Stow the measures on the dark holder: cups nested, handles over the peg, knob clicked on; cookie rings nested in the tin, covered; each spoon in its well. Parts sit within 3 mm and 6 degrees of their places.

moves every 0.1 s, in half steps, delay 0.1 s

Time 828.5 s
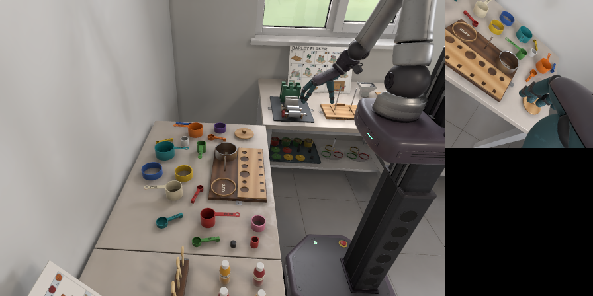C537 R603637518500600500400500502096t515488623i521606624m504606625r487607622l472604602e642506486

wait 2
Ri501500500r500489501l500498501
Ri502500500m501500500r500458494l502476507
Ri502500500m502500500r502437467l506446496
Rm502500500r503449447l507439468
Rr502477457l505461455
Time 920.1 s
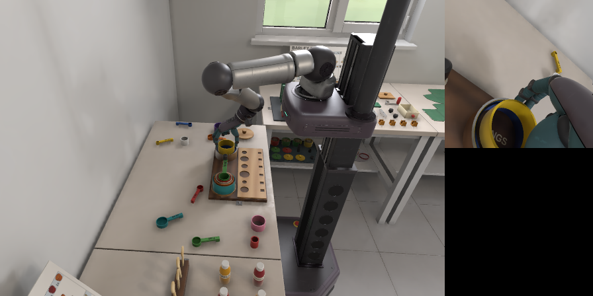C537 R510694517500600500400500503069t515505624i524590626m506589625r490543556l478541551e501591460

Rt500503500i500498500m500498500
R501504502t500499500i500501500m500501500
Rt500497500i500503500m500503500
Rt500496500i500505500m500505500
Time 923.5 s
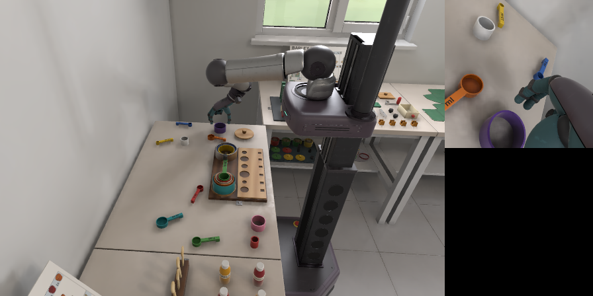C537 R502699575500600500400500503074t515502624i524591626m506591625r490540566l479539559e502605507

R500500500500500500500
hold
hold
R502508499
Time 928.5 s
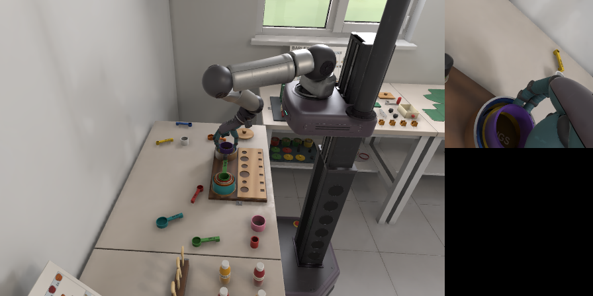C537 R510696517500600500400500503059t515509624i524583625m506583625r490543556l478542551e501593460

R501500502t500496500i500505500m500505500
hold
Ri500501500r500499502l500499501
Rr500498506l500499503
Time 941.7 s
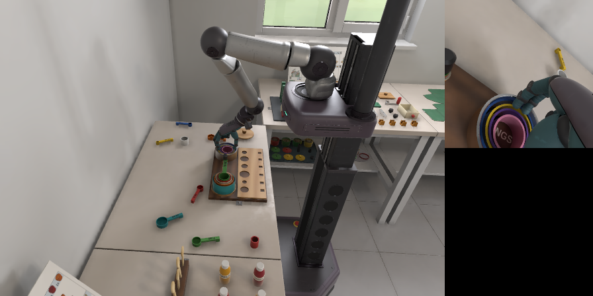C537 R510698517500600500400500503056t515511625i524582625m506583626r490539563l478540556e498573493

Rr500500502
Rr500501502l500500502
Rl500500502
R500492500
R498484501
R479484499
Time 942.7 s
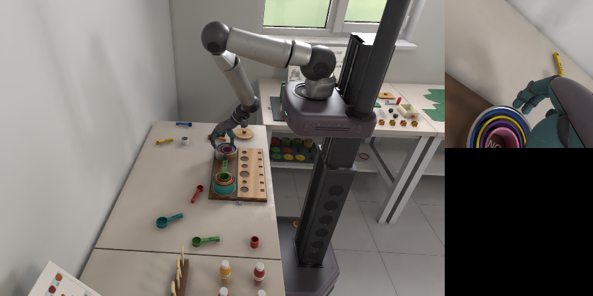C537 R504695517500600500400500503056t515511625i524582625m506583626r490540566l478540559e499569491

R472518498
R489528501e494528496
R498532501e492536493
R495524498e495526494
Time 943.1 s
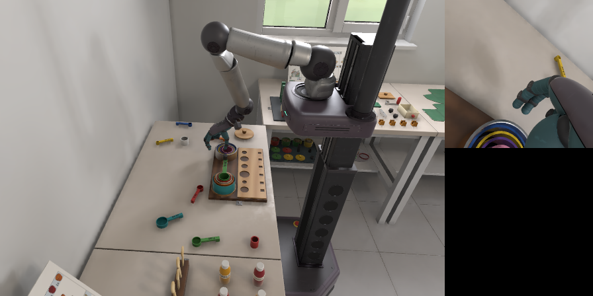C537 R500698516500600500400500503056t515511625i524582625m506583626r490540566l478540559e499569490

R491514495
R488504495
R491500495
hold
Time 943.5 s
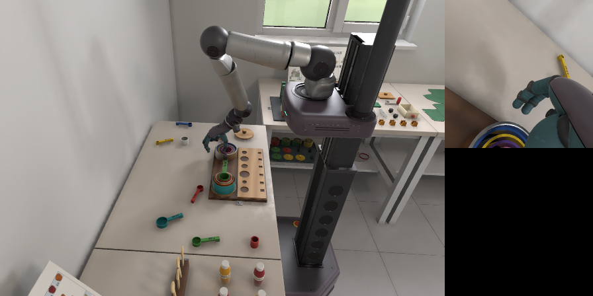C537 R498701516500600500400500503056t515511625i524582625m506583626r490540566l478540559e499572489

hold
R502498499
R504496500
R505496502
hold
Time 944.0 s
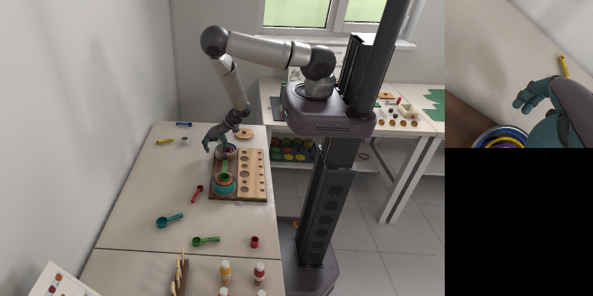C537 R498701515500600500400500503056t515511625i524582625m506583626r490540566l478540559e499571489

hold
hold
R503480501
R499460503
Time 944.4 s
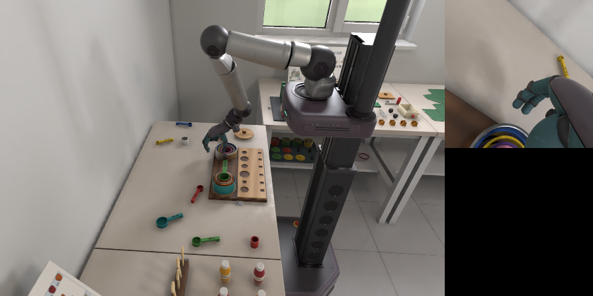C537 R498700516500600500400500503056t515511625i524582625m506583626r490540566l478540559e499571489

R484438512
R462430527m500499500
R433444549t500505500i500498500m500497500r500500499
R406466568t500503500i500497500r501500500e515456531
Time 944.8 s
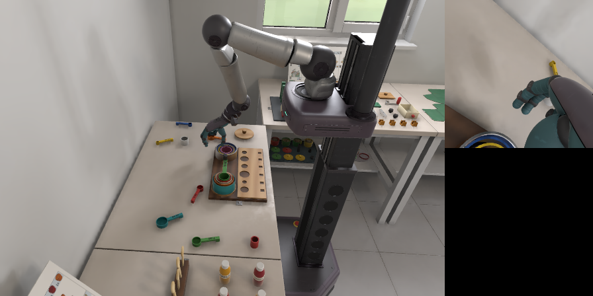C537 R495692518500600500400500503056t515511625i524582625m506582626r490540566l478540559e500563489

R390488581t500505500r500500499
R382504587t500499500i500499500r500500501
R380516588t500499500
R383526584t500499500
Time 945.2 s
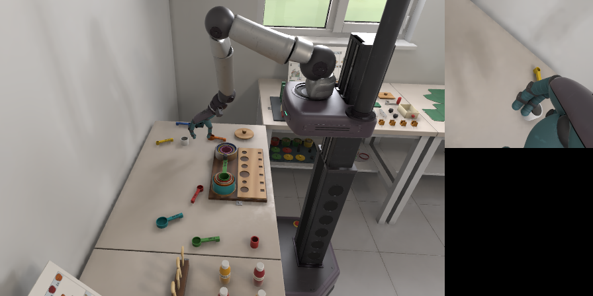C537 R478690529500600500400500503050t515515625i524579625m506580626r490540566l478540559e502558495

R396534578
R410538566e493560546
R436542547
R457540530
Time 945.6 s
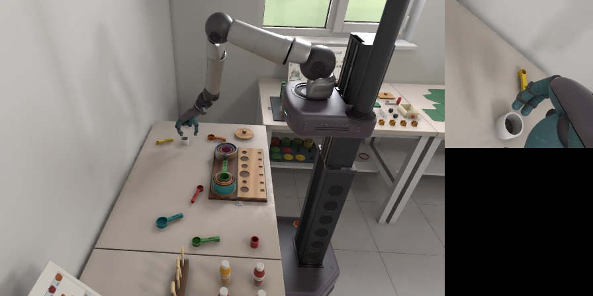C537 R463695541500600500400500503051t515514625i524579625m506580626r490540566l478540559e502565504

R478528515
hold
hold
hold
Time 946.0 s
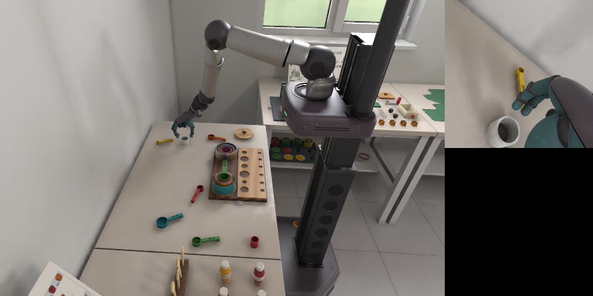C537 R458700543500600500400500503051t515514625i524579625m506580626r490540566l478540559e501571507

hold
R502508499
R502516499
R502524499
R503526501m500499500
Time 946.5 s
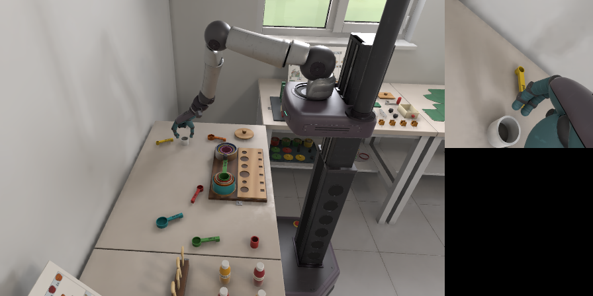C537 R458701543500600500400500503051t515514625i524579625m506580626r490540566l478540559e501572507

R503522501t500505499i500497499m500497499r500500499
R503516501t500503500i500498500m500497500
R502510499t500505500i500498500m500497500
Rt500499500i500501500m500500501
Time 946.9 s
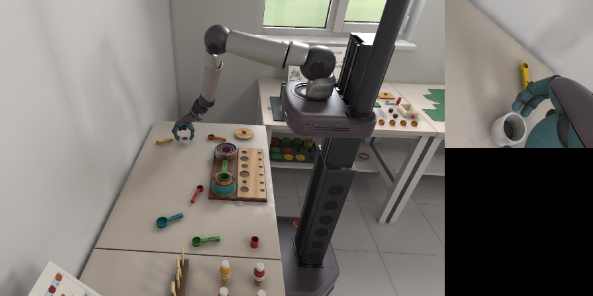C537 R458704544500600500400500503047t515516624i524578625m506578625r490540566l478540559e501575507

Rt500499500i500499500m500501500
Rt500505500i500494500m500494500
Rt500512500i500489500m500487499
Ri500489500m500488500
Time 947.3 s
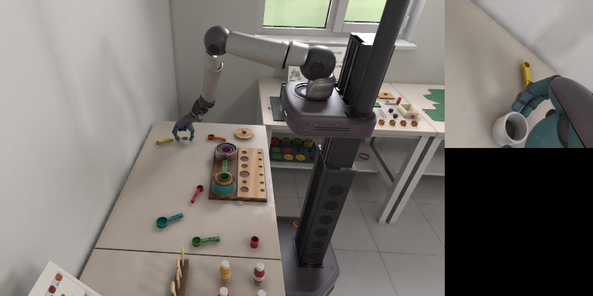C537 R458705543500600500400500503043t515518624i524576625m506576626r490540566l478540559e501576508

Rt500503499i499500500m500500499
Rt501509498i499499499m500499498r500501498l501500498
Rt501514496i499497498m500497497r500500497
R502496499t501512497r500500497l501500497
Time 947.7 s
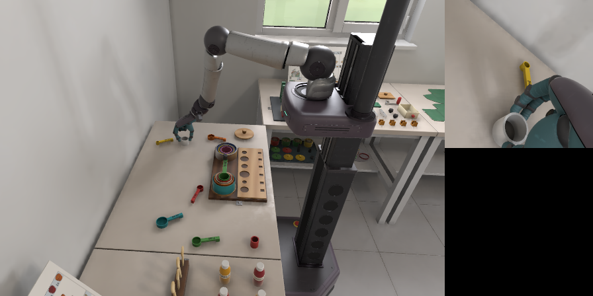C537 R458705543500600500400500503035t515522624i524572625m506571625r490540565l479540559e501576507

R504480498t501512498i499492499m500493499r500500497
R511462495m499492498r500500497l500500498
R529440486r500500497l500500498
R552428474t501513497m500494498r500500497l500500498
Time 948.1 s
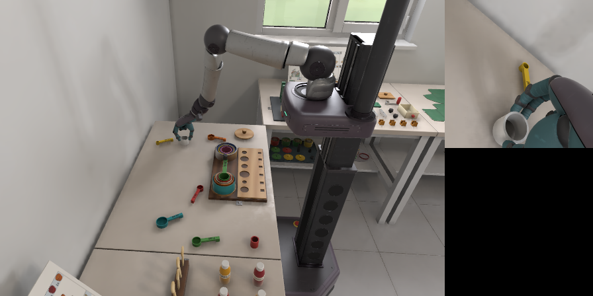C537 R459703543500600500400500503033t515523624i524571625m506571625r490540561l479540556e501574507

R578424459
R601430448i500494499r500501497l500501498e511424454
R618442440
R627452436
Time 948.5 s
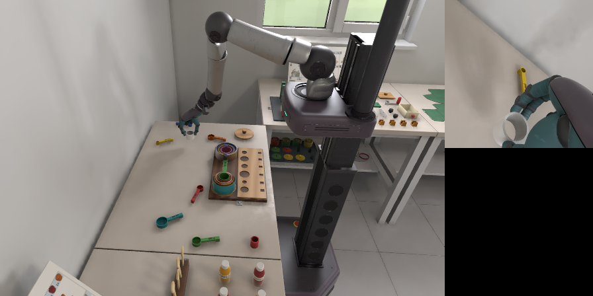C537 R468693538500600500400500503033t515523624i524571625m506570625r490540558l479540553e502562503

R630462434r499501499l500501498
R634472432
R634480432e500490469
R632490433r500502499e494508474
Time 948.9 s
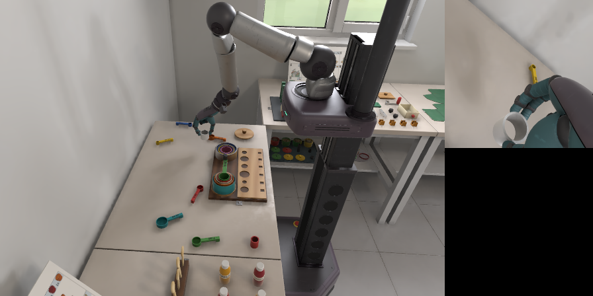C537 R487686529499600500400499503033t515523624i524571626m507570625r490542557l478541551e504555496

R617506443e487532482
R597526452
R569540468
R541542480
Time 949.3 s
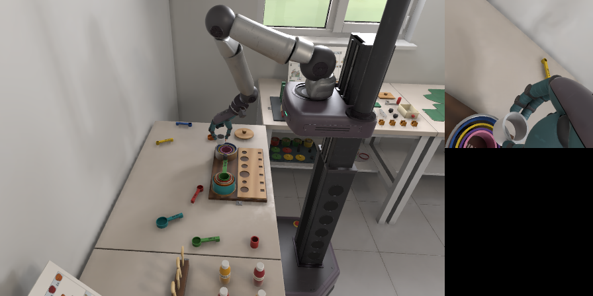C537 R505686519500600500400500503033t515523624i524571626m507570625r490543556l478542551e502558493

R522532491
hold
hold
R502502499
